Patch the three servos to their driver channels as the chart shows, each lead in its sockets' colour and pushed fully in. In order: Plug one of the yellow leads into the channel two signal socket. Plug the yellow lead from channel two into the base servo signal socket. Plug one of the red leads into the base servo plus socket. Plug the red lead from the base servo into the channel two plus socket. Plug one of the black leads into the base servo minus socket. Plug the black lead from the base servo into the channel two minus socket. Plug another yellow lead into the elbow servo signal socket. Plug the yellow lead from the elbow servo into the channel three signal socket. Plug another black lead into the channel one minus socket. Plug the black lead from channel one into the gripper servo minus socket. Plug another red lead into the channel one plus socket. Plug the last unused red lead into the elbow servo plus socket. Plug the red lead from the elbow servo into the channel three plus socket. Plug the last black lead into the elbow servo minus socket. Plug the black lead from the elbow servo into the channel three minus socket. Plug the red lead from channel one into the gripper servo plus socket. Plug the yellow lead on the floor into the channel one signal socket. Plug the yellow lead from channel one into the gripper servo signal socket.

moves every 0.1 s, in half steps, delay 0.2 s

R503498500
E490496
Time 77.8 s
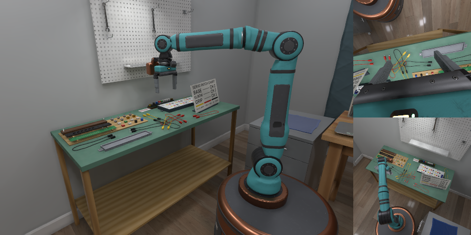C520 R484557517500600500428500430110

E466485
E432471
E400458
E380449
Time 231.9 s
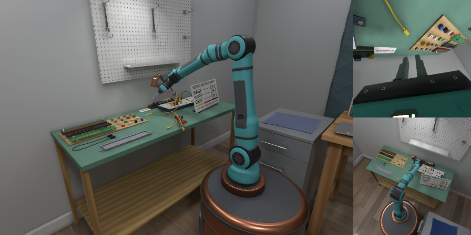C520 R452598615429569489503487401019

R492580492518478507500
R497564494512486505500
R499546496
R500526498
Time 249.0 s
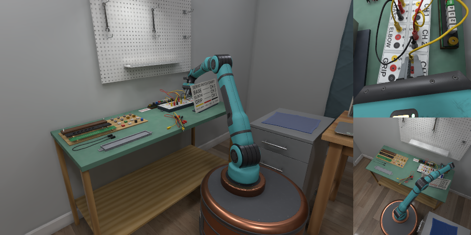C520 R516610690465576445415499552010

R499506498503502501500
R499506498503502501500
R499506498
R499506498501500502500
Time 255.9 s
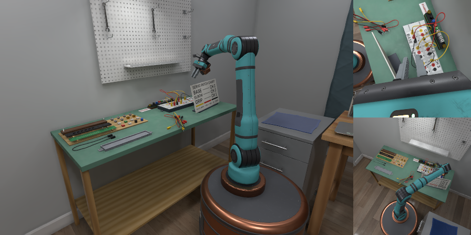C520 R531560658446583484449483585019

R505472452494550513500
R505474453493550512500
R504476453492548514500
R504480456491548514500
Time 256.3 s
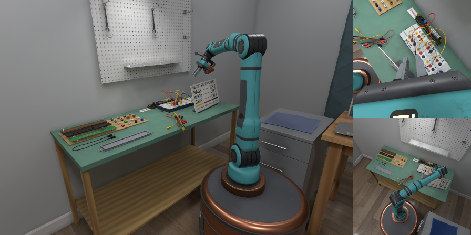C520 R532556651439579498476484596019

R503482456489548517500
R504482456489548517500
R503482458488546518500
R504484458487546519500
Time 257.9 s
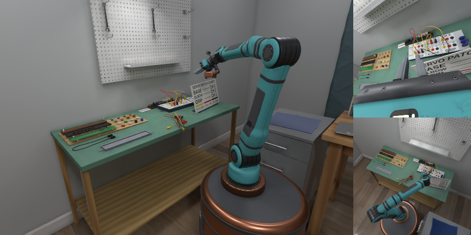C520 R532549626428554544565529571019

R498498465479534533500
R498500466479532535500
R498500467479532535500
R497502468478530536500
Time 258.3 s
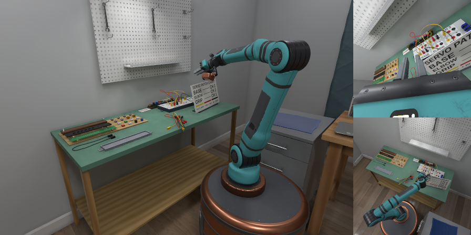C520 R531549621429546552570548553019

R497502469478528536500
R496504469476526537500
R498504468478526538500
R496506469475524539500
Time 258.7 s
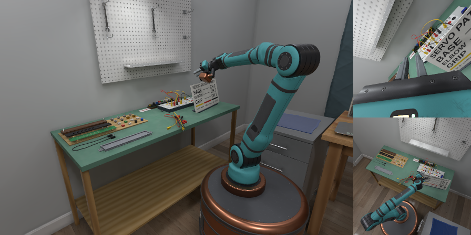C520 R531549616430539559566567535019

R495506469475522539500
R495508472475520539500
R493510472473520539500
R494510471473518540500
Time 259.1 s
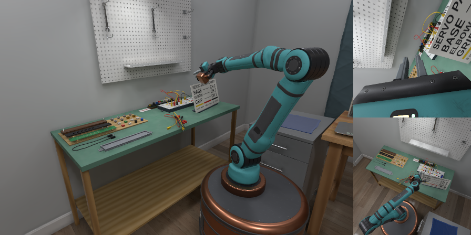C520 R530550611430533564553583516019

R494510472472518541500
R494512473470518538500
R493512474470518539500
R493512475470518537500
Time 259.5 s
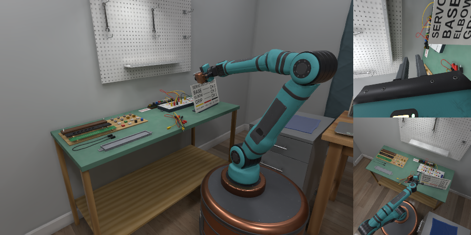C520 R529552607430527567534594498019

R492512475470518537500
R493514478469518537500
R492516478470520537500
R494516478471522536500
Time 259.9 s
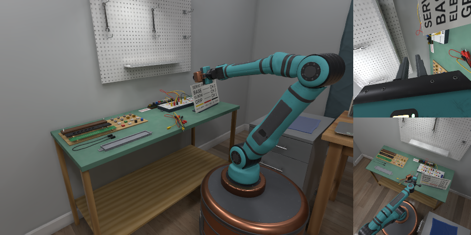C520 R527555603432524569513597479019

R492514479472524535500
R492516479473524535500
R491516480472526536500
R490518480473526536500
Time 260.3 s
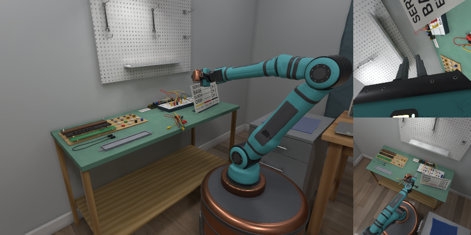C520 R526557599436523574490592463019

R491520482473526534500
R491520482475526535500
R490520483474526536500
R489520483475526536500
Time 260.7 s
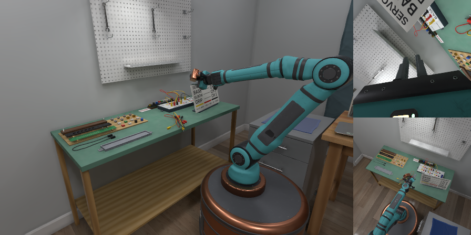C520 R525560596443522579467582453019

R489522483474526537500
R489524483473524538500
R488526484474522538500
R487528484472520537500
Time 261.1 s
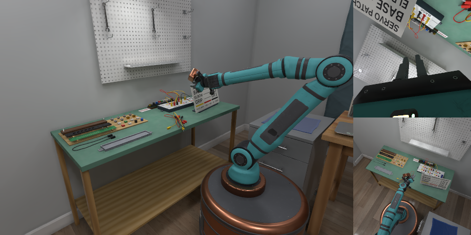C520 R523564594450523584444565449019

R487528485473520535500
R491520489481514526500
hold
hold
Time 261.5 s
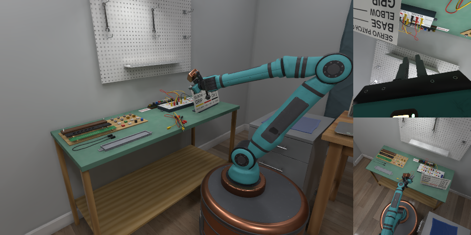C520 R521568591455526585427544448019

hold
hold
hold
hold
hold
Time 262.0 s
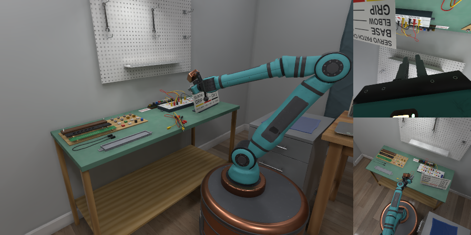C520 R521569591456527586424540448019

R499500502
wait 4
R496510495490506512500
R489520491480512523500
R487532487472516532500
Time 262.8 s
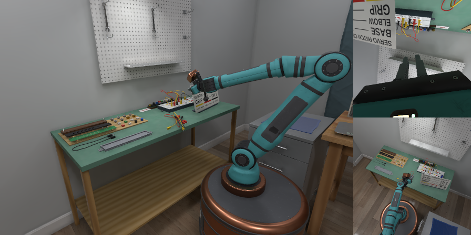C520 R521569591456527586424540448019

R484536488469520535500
R485538486469522533500
R482540488468526533500
R481542488470528532500
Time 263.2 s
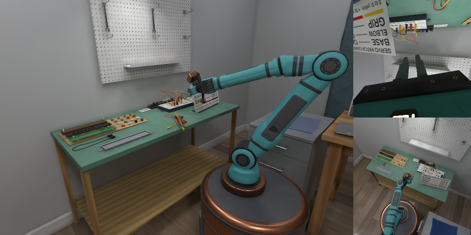C520 R519574589458532585415519451019

R481544489470532530500
R482546490473534527500
R481548493476536525500
R481550494477538524500
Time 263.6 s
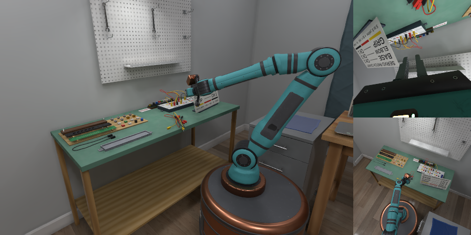C520 R516581587466539585407495464019

R481552495478540521500
R480554496481544521500
R480556497483546518500
R480558498487548517500
